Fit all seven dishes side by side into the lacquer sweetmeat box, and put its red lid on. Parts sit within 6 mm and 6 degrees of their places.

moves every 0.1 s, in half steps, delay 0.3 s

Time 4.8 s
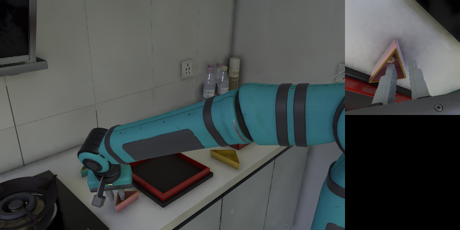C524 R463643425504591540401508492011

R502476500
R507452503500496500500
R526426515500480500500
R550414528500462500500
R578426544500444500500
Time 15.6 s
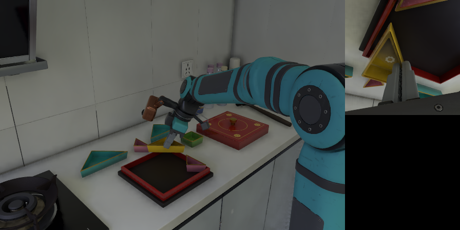C524 R498631479459591509497508400002

R500510500
R501512498
R501512498
R501512498
R501512498
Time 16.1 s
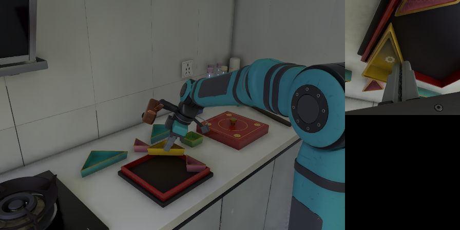C524 R498634479459591509497508400002

R500512498
R500512498
R500512500
R502510500
hold
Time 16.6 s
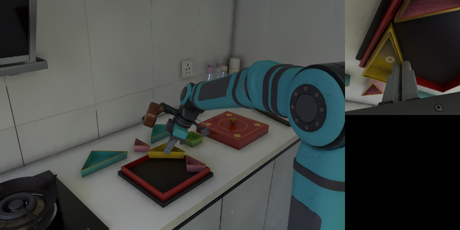C524 R498637479459591509497508400002

hold
hold
R500498498
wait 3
R502498500500500500518
hold
hold
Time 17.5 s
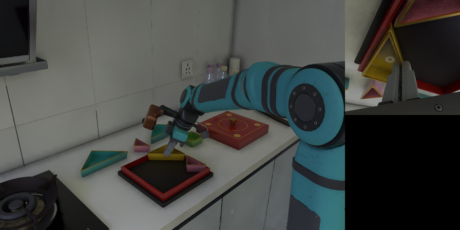C524 R498639479459591509497508400002

R500498498
R503490497
R512474497
R529458510500510500500
R550450540500532498500
R571458574497558497500
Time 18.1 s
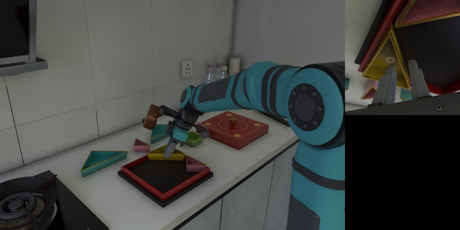C524 R498639479459591509497508400020

R579472601499578496500
R580488615500588500500
R577498620505590503500
R567506610505580505500
R547518588507558504500
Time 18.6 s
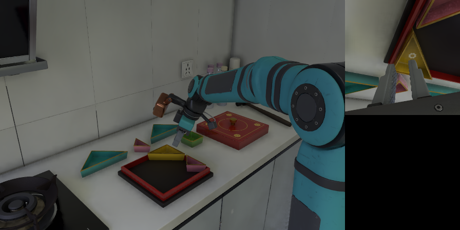C524 R508632489464592517472507404020

R526524560505536503500
R511520530
hold
R500500502502502500500
hold
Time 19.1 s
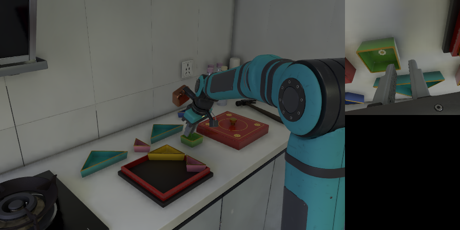C524 R520634510474590535430507429020

hold
R495514505
R490530511502500501500
R488544517
R488544517
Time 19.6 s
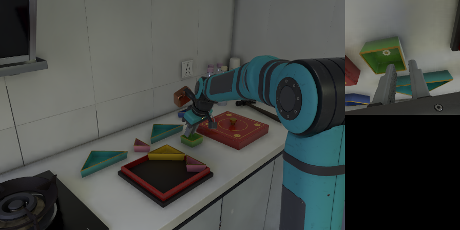C524 R520635511475590536427508432020

R493530512
R495516505
hold
hold
hold
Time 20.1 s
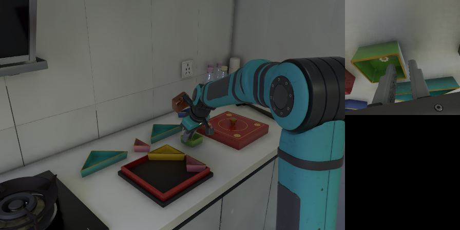C524 R518643514475589537427508432020

R500496498500498500480
hold
hold
hold
R501494498
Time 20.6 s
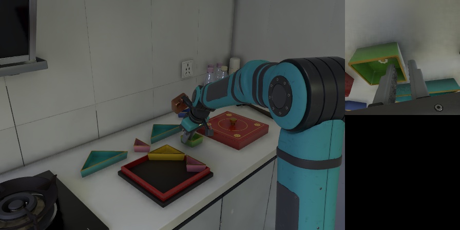C524 R518643515475589537427508432007

R500480498
R499458496500502500500
R492432483500512500500
R486414466502524500500
R472418435501538498500
R460432407501548498500
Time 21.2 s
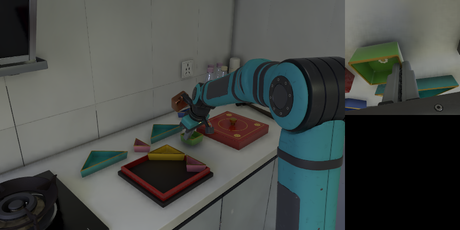C524 R518640514475589537427507432002

R451456386502558500500
R446476375500564500500
R446490373500566500500
R446496373500564500500
R450500380500556500500
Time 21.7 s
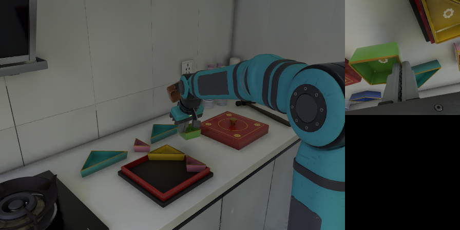C524 R511626499487589543410508456002

R454504392500546500500
R465516418500532500500
R477526446500520500500
R489522472
hold
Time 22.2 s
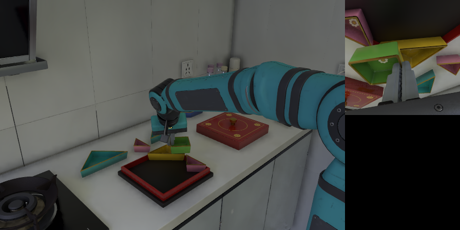C524 R501626475506589545400509495002

hold
hold
R502498500500502500500
hold
hold
hold
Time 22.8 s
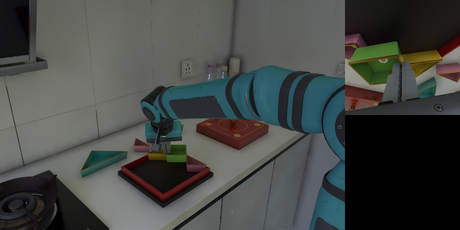C524 R499630470508589544400509501002

R500500498
R500504498
R498508500
R498510500499500502500
R500512500
R500512498
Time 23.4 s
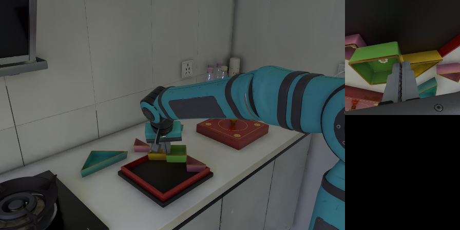C524 R499630470509589544400509502002

R501512498
R500510498
R501512498
R502512500
R502512500
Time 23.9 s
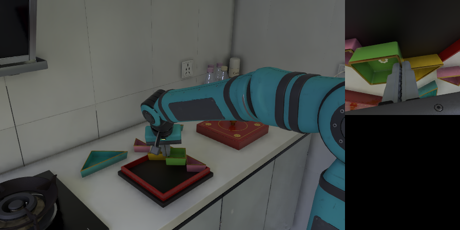C524 R498633470508590544400508502002

R502512500
R501512498
R501512498
R500512498
R500512498
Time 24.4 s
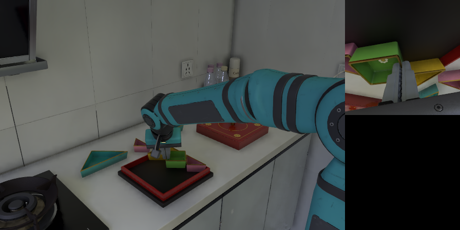C524 R498636470508590544400508502002

hold
R502504500
hold
hold
hold
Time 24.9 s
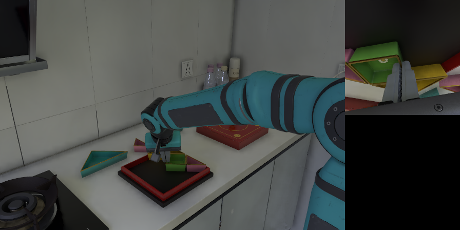C524 R498639470508590544400508502002

R501500498500500500518
hold
hold
hold
R499486494
R497466488
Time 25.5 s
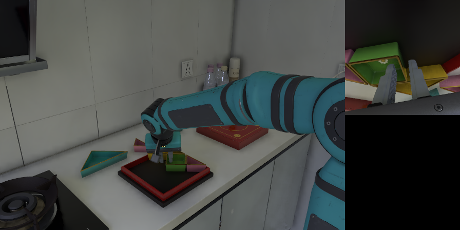C524 R498640470508589544400508502020

R489448505
R479442544
R470452593
R465472633502500500500
R464486654
R464494662
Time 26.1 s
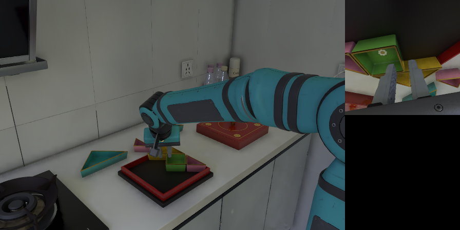C524 R497633470508589544400508502020

R464496664
R464498664504500499500
R465500660
R468506653
R475516631
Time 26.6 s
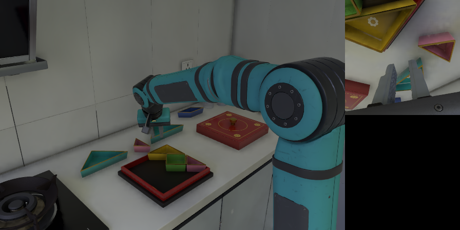C524 R489630501508589544400508502020

R486528598
R493528559
R500518527
R502506508502500501500
hold
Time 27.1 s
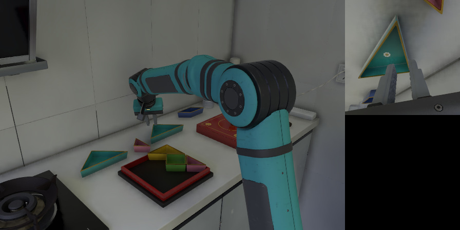C524 R483632530509589545400509502020

hold
hold
R502514508
R502530516
R503544524
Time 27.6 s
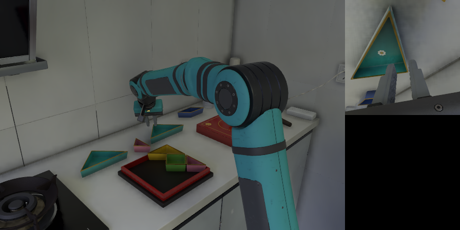C524 R482635534508589546400508502020

R503546524
R504530516
R502514508
hold
hold
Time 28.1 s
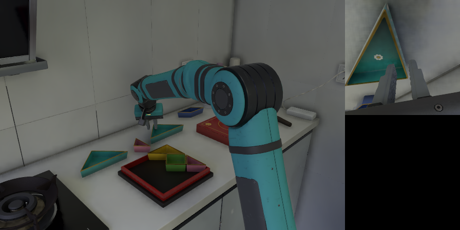C524 R483641537508589546400508502020

R501498498500500500480
hold
hold
hold
R500494500
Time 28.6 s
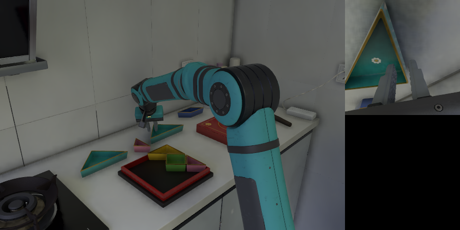C524 R483643538508589546400508502010

R500478498
R501454496
R503424479
R508402457
R513404423
R518422391
